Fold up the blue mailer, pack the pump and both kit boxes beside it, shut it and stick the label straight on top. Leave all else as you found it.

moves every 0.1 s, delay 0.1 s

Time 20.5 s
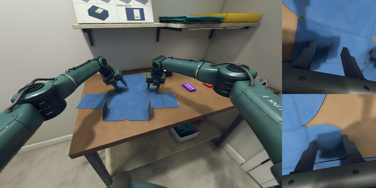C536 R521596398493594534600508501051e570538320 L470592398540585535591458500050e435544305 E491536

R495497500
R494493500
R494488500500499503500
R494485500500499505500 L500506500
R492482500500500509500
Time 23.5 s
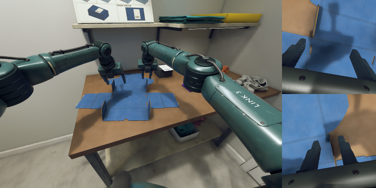C536 R510579405499594534600500501036e544532319 L465577383507594535600492501090e422529302 E491536

L520503453499500507500e487486492
L515503465499500505500e495486495
L507501484e499494498
hold
L500501500
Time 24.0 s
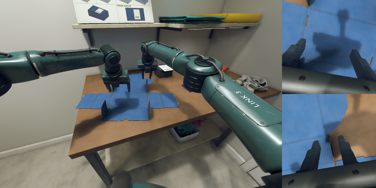C536 R511579406500594534600500501036e544532319 L472578367500594534600500501090e416523298 E491536

hold
R500509500 L500510500500501500500
R500524500500501500496 L499524501
R499530500 L498534501
R496523500500500500496 L497536501
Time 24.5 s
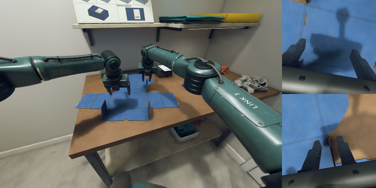C536 R510586405500594534600500500032e545535320 L471585367500594534600500501090e416526299 E491536

R496512500 L498531501
R498505500500500500496 L499524500e501509502
R500501500 L500514500
R500500500500500500496
hold
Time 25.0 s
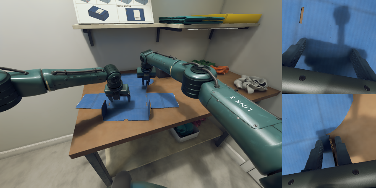C536 R509590406500594534600500500021e544538320 L471596368500594535600500501090e415532300 E491536

R500501501500500500496
hold
R500500501500500500496
hold
R500501501499500500497
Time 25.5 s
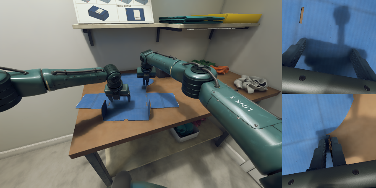C536 R509590406500594535600500500012e544538320 L471596367500594535600500501090e415532300 E491536

hold
R500501500500500500497
hold
R499500500500500500497
R499497498 L501511500
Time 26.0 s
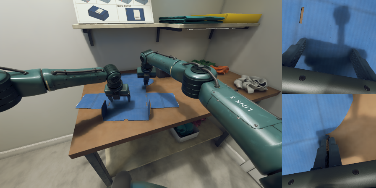C536 R510590406500594534600500500003e544538320 L471596367500594535600500501090e415532300 E491536

R499491494501500500500 L501516500
R499485489501499501506 L500518500
R498482483499499501500 L500519500
R497482479498499501506e524480498 L500519500
R498485477500499500500
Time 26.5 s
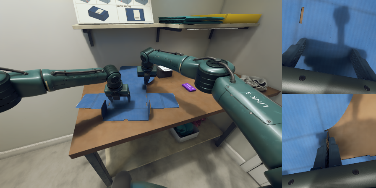C536 R510585401500593538600500500003e554534321 L471596368500594535600500500089e415533300 E491536

R498490474500499500500
R498494473500499500500
R498499473
R498504473499498500500
R498508475500499500500
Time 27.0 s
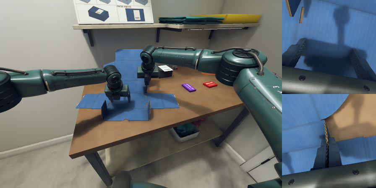C536 R510581389500591542600500499003e567527319 L471596368500594535600500500089e415533300 E491536

R498511477499499500500
R498514480499498500500e510497497
R498515483e507499498
R498515487498499499500
R498514490498499500500
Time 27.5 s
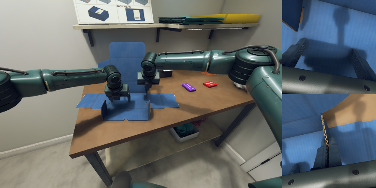C536 R510583379500589545600500500003e574525317 L471596368500593536600500500089e415533301 E491536

R498513493 L500509500
L500495500498499500496
L500476500
L499456500500499500496e500476496
L494457491505500500500
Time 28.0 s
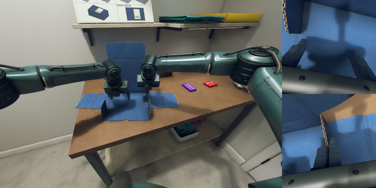C536 R510586376500589545600500500003e575525316 L471589367500594534600500500082e415530300 E491536

L486470480513500500496
L479483471519500500500
L476491464522500500496
L476495461524500500500
L476496460524500500496
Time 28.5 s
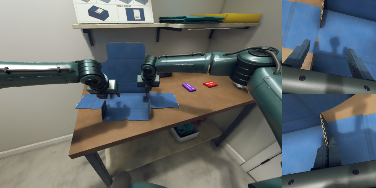C536 R510586376499589545600500500002e575526317 L461576353499579562600500501074e397521288 E491536

L483497470517501500500
L493499487507501500496e490501489
L499501498
L501501501500500500496
hold
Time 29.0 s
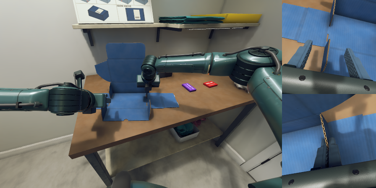C536 R509586376499589545600500500002e575526316 L455575343500564577600500500062e385523278 E491536

L500501501500500500496
hold
L500501500499500501496
hold
L500500501500500500496
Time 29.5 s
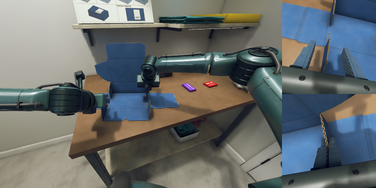C536 R510586376500589545600500500002e575526316 L455575343500565576600500500054e386523278 E491536

hold
L500501501500500500496
hold
L500501500500500500496
hold
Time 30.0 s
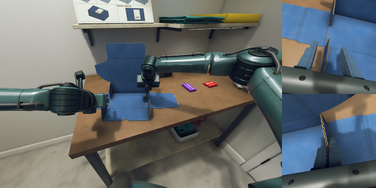C536 R509586376500589545600500500002e575526317 L455575343500564576600500500042e386523278 E491536

L500500500500500500496
R500505500499500499492 L500506500500500500494
R500504501 L500520500
R500503502 L500529500500500500492
L499525500
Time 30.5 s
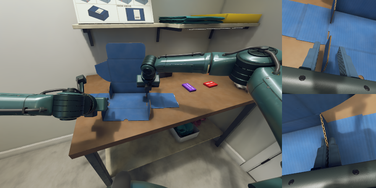C536 R509586376500590544600500500002e575525317 L455581343500564576600500500031e386525279 E491536

L498516500500500500492
hold
L499502501500500500492
hold
L500500500499499500495
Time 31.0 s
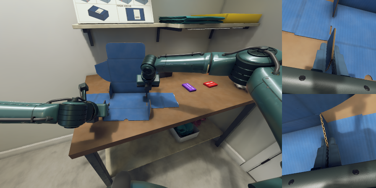C536 R509586376500590544600500500002e575526317 L454586343500564577600500500012e386530280 E491536

hold
L500500500500500500497
hold
L500500501498501500500
L500499503494501500500e503489500
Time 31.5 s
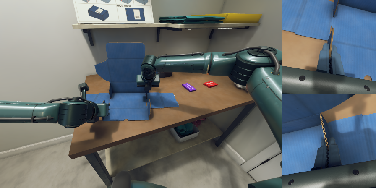C536 R509586376500590544600500500002e575526317 L454586343499565576600500501002e386530280 E491536

L500497505488500500500
L499496507482500500500
L499496510478500500500
R501503501500500500500 L499496513474500500500
L499497515471499500500
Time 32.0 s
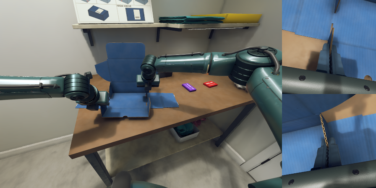C536 R509586376500590544600500500002e575526317 L454584347499585553600501500002e390523282 E491536

L499499515469499499500
L500501515469499499500
L500503514471499500500
L500504513473499501500
R500503500 L500505511478499500500
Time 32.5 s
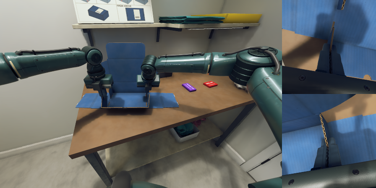C536 R509586376500589545600500500002e575526317 L454582355500600499600500500002e406524294 E491536

L500506510482500500500
L500506508485500500500
L500505505492500501500
hold
L500504501500499500500
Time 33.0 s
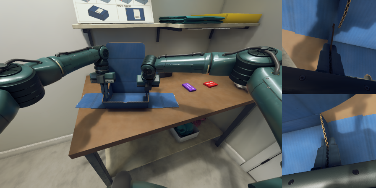C536 R509586376500589545600500500002e575526317 L454583358500596472600500500002e428531303 E491536

hold
hold
L500510505500500500507
L500517509501501500500
L500523513504501501500
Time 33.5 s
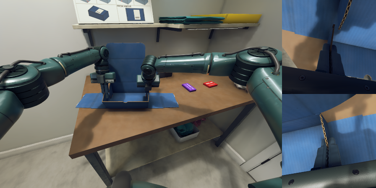C536 R510586377500589545600500500002e575526317 L454584359501596471600499500003e430532304 E491536

L500526512507500500500
L500523511512500500500
L500519509517500500500e462492491
L500515508520499500500
L500513507520499500500
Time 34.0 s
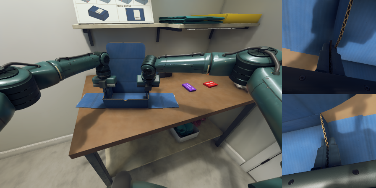C536 R510586376500589545600500500002e575526317 L454591365500600491600500499003e425532303 E491536

L500512507520500500500
L500510506519499500500
L500510505519499500500
L500511504518500500500e480495489
L501513502513500500500
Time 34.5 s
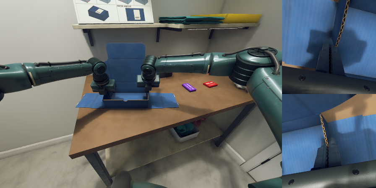C536 R510586376500589545600500500002e575526317 L454593368500597525600500499003e409529297 E491536

L501516499506499500500
hold
L500515498501500500500
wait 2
L500512500502499500525
L500508502
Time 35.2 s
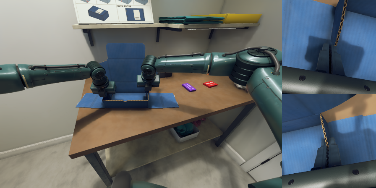C536 R509586377500589545600500500002e575526317 L454594369500594533600500499003e406527296 E491536

L500506507505500500500
L500505511508500500500
L499505514509499500500
L499505515509499500500
L499506515510500500500
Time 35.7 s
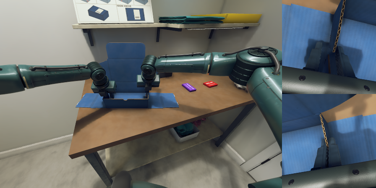C536 R510586376500589545600500500002e575526317 L454593373500592540600500499028e406528295 E491536

L500506514510500500500
L499506509507500500500
L500507503
hold
hold
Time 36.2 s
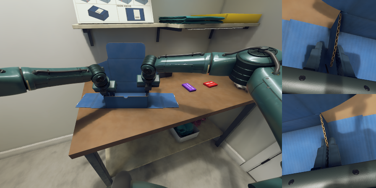C536 R509586376500589545600500500002e575526317 L454593379500586550600500500028e407529296 E491536

L499507499501500500472
hold
hold
hold
hold
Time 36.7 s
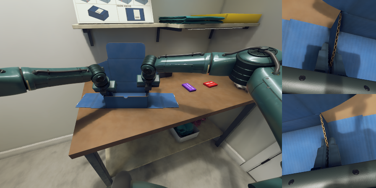C536 R509586376500589545600500500002e575526317 L454593379500587550600500500003e407529296 E491536

hold
R500503501499499500518
R500502501
R500499501
R499488500
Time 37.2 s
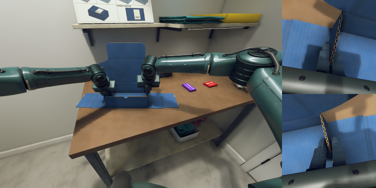C536 R510586376499590544600500501017e575526317 L454593378500587550600500500002e407529296 E491536

R501479500499500500500
R512473498495501499500
R525471496490501499500
R538481494487500500500e523492490
R548493493487500500480
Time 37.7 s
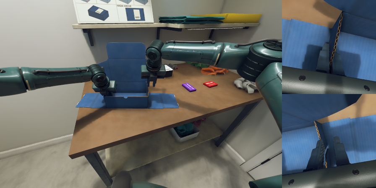C536 R517574375500594535600500500020e578522315 L454593379500587550600500499002e407529296 E491536

R554502493488500500500
R553507493489500500500
R550518495492501500500
R545528499e527512487
R542535500
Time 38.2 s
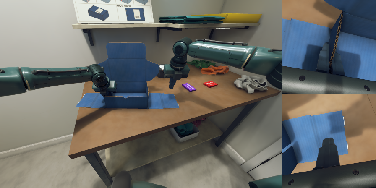C536 R542576371499598518600501500000e595525308 L454593378501587550600500499002e407529296 E491536

R536534500
R522522500
R507507501
hold
R500501501500500499500
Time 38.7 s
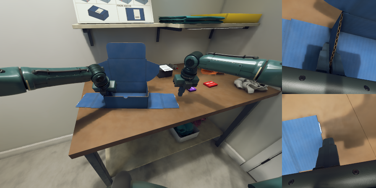C536 R557589371500598517600501500000e604530303 L454593378500587550600500499002e407529296 E491536

hold
R500502500
R500511496500501500500
R500520493500502500500
R500520495
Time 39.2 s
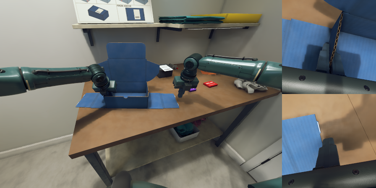C536 R558592370501598517600500499000e604531302 L454593378500587550600500499002e407529296 E491536

R499514498
R494507500
R489501501
R490497501
R495492500500500501500e498494501
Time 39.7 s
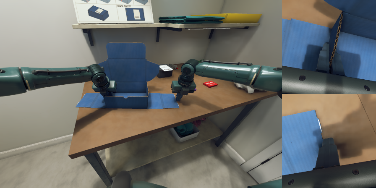C536 R555597369501598517600499498000e604533303 L454593378500587550600500499002e407529296 E491536

R496487500500500504500
R495485500500500507500
R493484501500500510500
R491483501500500513500
R487481501500500515500
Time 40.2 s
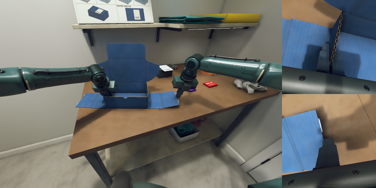C536 R554590369491598518599510497000e606532301 L454593378500587550600500499002e406529296 E491536

R483480501500499515500
R478482501500499515500
R474484501500500514500
R470488501500500512500
R467491501501500511500e494498505
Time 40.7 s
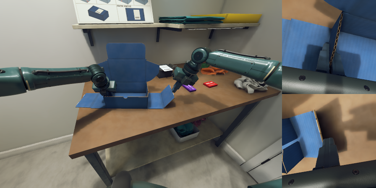C536 R544580369466592518594535498000e608533299 L454593378500587550600500500002e406529296 E491536

R467497501
R470499501500500502500
R486493501
R508486501
R529491501
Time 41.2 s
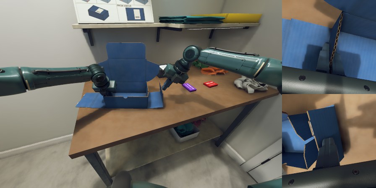C536 R532576369459589518591542498000e604531303 L454593378500587550600500500002e407529296 E491536

R542502500
R546514500
R540520500
R524516500
hold
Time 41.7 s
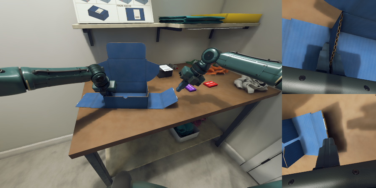C536 R553580369459589519591542498000e613535295 L454593378500587550600500499002e406529296 E491536

hold
hold
hold
hold
R500501501
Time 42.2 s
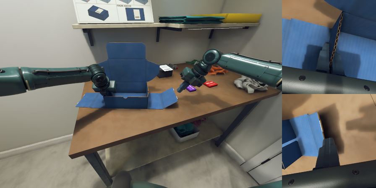C536 R553581369459589519591542498000e614536294 L454593378501587550600500499002e406529296 E491536

hold
hold
hold
R502504499e501498499
R503510498500501500500e502499498
R498522499
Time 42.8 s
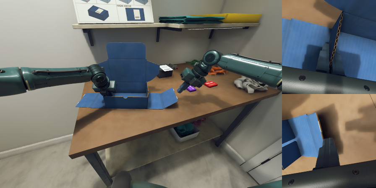C536 R554582369459589519591542498000e614536294 L454593378500587550600500499002e406529296 E491536

R489533500
R475530501
R464520501
R466511501
R476505501
